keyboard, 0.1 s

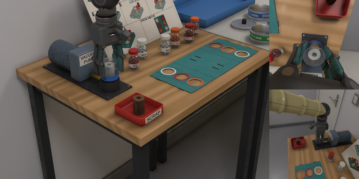R -95 617 1190, -1 100 0, -82 0 -57, 52. Camera 697, -1 51 86, 100 3 0

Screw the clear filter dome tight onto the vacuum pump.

> e12 x10
